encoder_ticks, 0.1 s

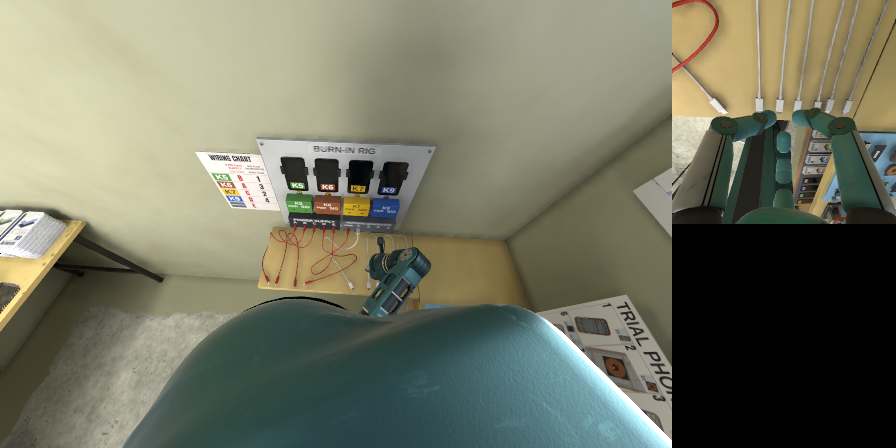R joints 71 7 98 38 -108 87, 242 -306 77, -3 -9 -100, -85 -53 7, 23, tips 0 -19 152, 17 10 152, -17 10 152. Torso joints 774. Base. Head -30 57. Camera 91 -35 855, 47 -27 -84, -49 -87 0
2859,2133,3167,2475,822,3033,23,0,-19,152,17,10,152,-17,10,152,774,0,0,2048,1712,2700

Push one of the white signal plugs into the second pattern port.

2875,2164,3078,2490,834,3066,23,0,-19,152,18,11,152,-17,10,152,774,0,0,2048,1712,2700
